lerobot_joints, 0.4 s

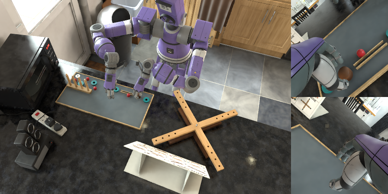R joints 109 61 -79 111 67 -70 42, 538 -221 133, -1 0 -100, 98 18 0, 55, tips 15 12 124, 24 82 126, 6 82 126, -10 40 66. L joints 90 10 -79 113 34 -101 81, 432 -93 46, 0 0 -100, -99 16 0, 42, tips 15 -19 124, 24 -75 125, 6 -76 125, -10 -40 66. Torso joints 461. Base. Camera 1282 260 1345, -53 -19 -82, -35 94 1
{"right_j1.pos": 108.7, "right_j2.pos": 61.0, "right_j3.pos": -79.0, "right_j4.pos": 110.5, "right_j5.pos": 67.4, "right_j6.pos": -69.6, "right_j7.pos": 42.1, "right_grip.pos": 57, "right_thumb_x.pos": 14.8, "right_thumb_y.pos": 11.8, "right_thumb_z.pos": 124.2, "right_index_x.pos": 23.8, "right_index_y.pos": 81.6, "right_index_z.pos": 125.5, "right_middle_x.pos": 6.2, "right_middle_y.pos": 81.7, "right_middle_z.pos": 125.5, "right_ring_x.pos": -10.0, "right_ring_y.pos": 40.4, "right_ring_z.pos": 66.0, "left_j1.pos": 89.6, "left_j2.pos": 10.3, "left_j3.pos": -79.0, "left_j4.pos": 113.1, "left_j5.pos": 33.6, "left_j6.pos": -101.0, "left_j7.pos": 80.6, "left_grip.pos": 44, "left_thumb_x.pos": 15.2, "left_thumb_y.pos": -18.6, "left_thumb_z.pos": 124.5, "left_index_x.pos": 23.5, "left_index_y.pos": -75.0, "left_index_z.pos": 125.2, "left_middle_x.pos": 6.0, "left_middle_y.pos": -75.7, "left_middle_z.pos": 125.5, "left_ring_x.pos": -10.3, "left_ring_y.pos": -40.0, "left_ring_z.pos": 66.5, "t1.pos": 461.4, "forward.pos": 0.0, "left.pos": 0.0, "turn_left.pos": 0.0}

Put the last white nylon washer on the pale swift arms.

{"right_j1.pos": 108.8, "right_j2.pos": 61.0, "right_j3.pos": -79.0, "right_j4.pos": 110.5, "right_j5.pos": 67.4, "right_j6.pos": -69.6, "right_j7.pos": 42.1, "right_grip.pos": 57, "right_thumb_x.pos": 14.6, "right_thumb_y.pos": 11.2, "right_thumb_z.pos": 124.3, "right_index_x.pos": 23.8, "right_index_y.pos": 81.6, "right_index_z.pos": 125.5, "right_middle_x.pos": 6.2, "right_middle_y.pos": 81.6, "right_middle_z.pos": 125.5, "right_ring_x.pos": -10.0, "right_ring_y.pos": 40.4, "right_ring_z.pos": 66.1, "left_j1.pos": 87.6, "left_j2.pos": 10.8, "left_j3.pos": -80.8, "left_j4.pos": 112.4, "left_j5.pos": 31.0, "left_j6.pos": -99.0, "left_j7.pos": 80.9, "left_grip.pos": 44, "left_thumb_x.pos": 15.4, "left_thumb_y.pos": -18.4, "left_thumb_z.pos": 124.8, "left_index_x.pos": 23.5, "left_index_y.pos": -75.7, "left_index_z.pos": 126.0, "left_middle_x.pos": 6.0, "left_middle_y.pos": -75.6, "left_middle_z.pos": 125.5, "left_ring_x.pos": -10.3, "left_ring_y.pos": -39.9, "left_ring_z.pos": 66.3, "t1.pos": 461.4, "forward.pos": 0.0, "left.pos": 0.0, "turn_left.pos": 0.0}
